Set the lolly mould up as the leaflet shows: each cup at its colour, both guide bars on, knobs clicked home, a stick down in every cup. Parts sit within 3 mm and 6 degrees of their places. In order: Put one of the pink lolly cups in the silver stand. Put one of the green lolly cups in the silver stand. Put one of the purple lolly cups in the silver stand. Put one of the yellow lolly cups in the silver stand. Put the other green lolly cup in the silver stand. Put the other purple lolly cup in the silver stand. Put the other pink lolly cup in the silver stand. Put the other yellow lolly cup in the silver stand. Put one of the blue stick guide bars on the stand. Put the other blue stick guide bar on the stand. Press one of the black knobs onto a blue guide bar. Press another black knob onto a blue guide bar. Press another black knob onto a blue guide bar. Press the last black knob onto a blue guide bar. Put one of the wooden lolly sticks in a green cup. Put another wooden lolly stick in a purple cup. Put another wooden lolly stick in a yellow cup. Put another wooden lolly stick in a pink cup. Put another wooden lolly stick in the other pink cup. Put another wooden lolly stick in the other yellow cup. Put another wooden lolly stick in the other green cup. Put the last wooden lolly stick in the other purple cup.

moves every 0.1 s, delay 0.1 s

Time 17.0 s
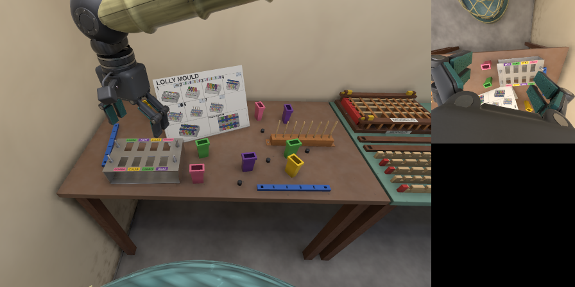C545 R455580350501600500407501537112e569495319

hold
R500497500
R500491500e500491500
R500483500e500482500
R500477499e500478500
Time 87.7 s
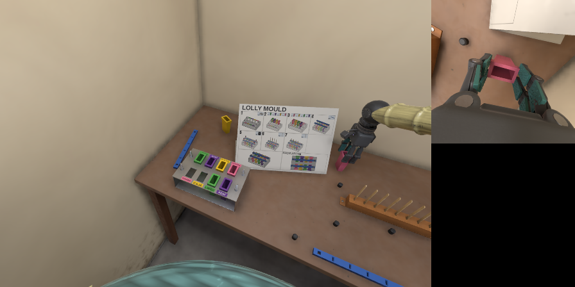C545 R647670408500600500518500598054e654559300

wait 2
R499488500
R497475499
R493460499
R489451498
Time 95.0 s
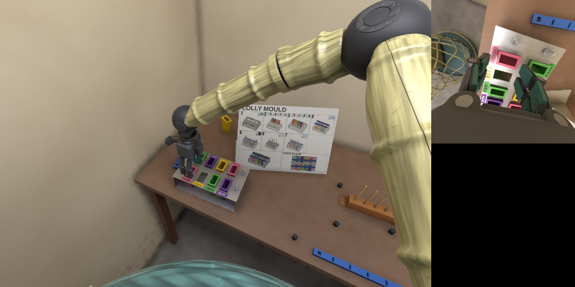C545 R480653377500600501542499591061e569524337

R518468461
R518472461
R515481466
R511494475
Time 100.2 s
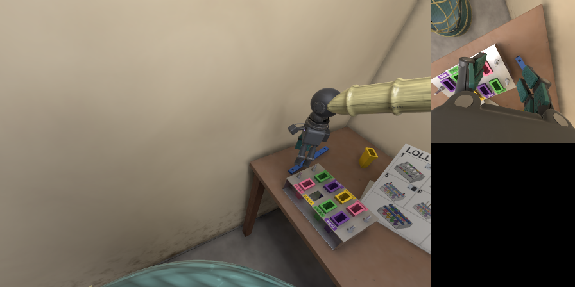C545 R589645386500600500528500596073e645527298

R551505514500498499500
R551505514501498499503
R551505514501498500500
R552506515500498500500
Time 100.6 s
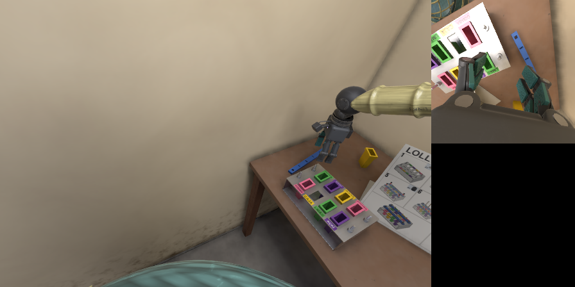C545 R611648392499600500525500597076e652534293

R552505515500498499500
R551505515500498499500
R550505514501498499500
R551506514501498499500e504513501
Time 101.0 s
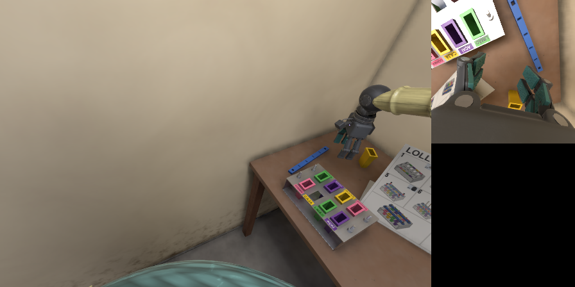C545 R635650399499600499522501598076e656542291

R551506515501498499500
R550506515500497499500
R550507514
R548508514501498499500
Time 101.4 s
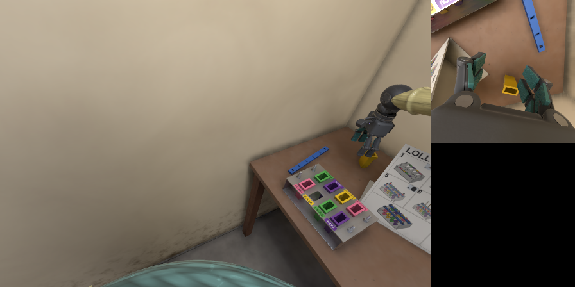C545 R657653405499600499518501598076e657550294

R543509512501498499500
R536510511
R527512509501499499500
R518513506
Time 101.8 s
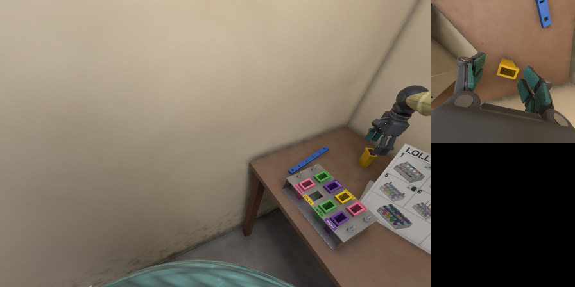C545 R674658410499600500516500599076e656559298

R510511503
R504508502
hold
hold
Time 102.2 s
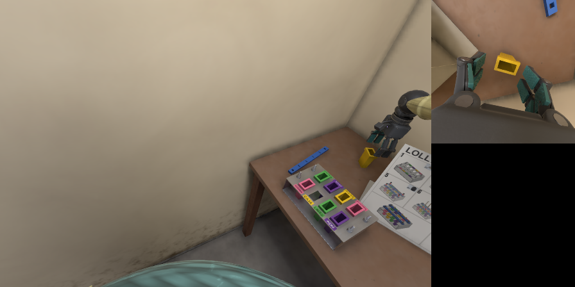C545 R677662411500600500516500599076e655562299

hold
hold
hold
R499500500
R498500500
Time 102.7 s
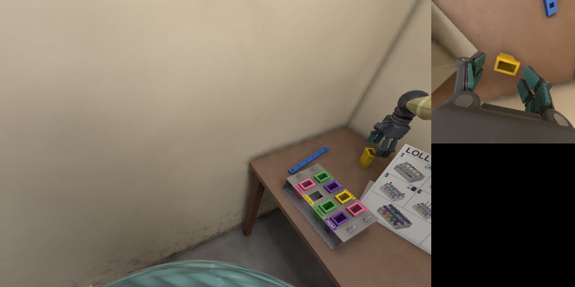C545 R677662411500600500516500599076e655562299

hold
hold
hold
R500506503500500500497
R500512506499500500493
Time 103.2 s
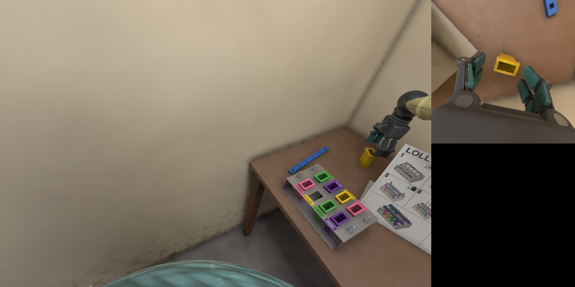C545 R677662411500600500516500599076e655563300

R500515506
R500514504500500500496
R500512500
R500509499
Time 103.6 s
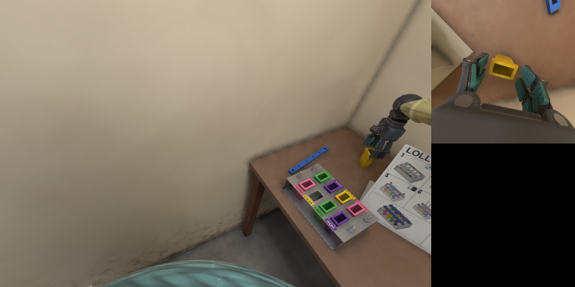C545 R677668413500600499516501599065e653568303

R499505500
hold
hold
R499499499500500500480
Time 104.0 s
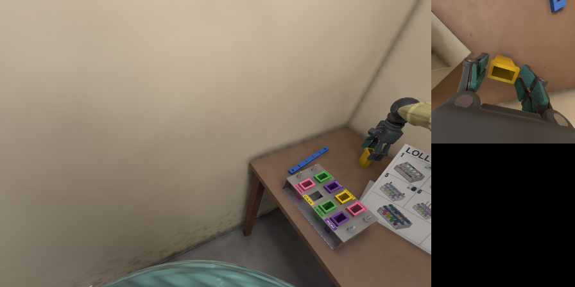C545 R677671413500600500516500599065e652569303

hold
hold
hold
hold
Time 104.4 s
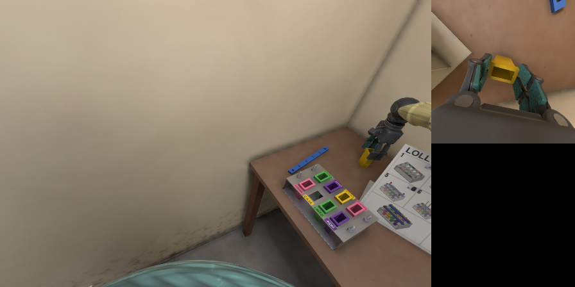C545 R677671413500600500516500599054e652569303

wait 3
R499488500
R495477497500502500500
R484469489500505500500
R472469481500509500500
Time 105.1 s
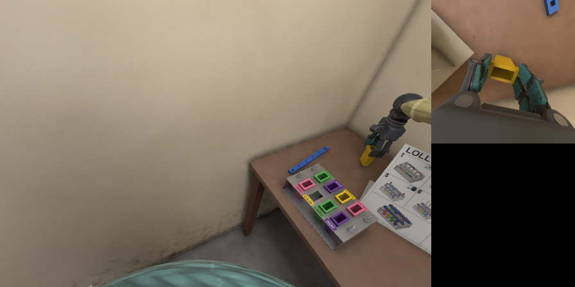C545 R674663411500600500519500598054e655562299

R464471476500511500500e511459476
R461475474499512500500
R459477473499513501500
R459478472499514501500
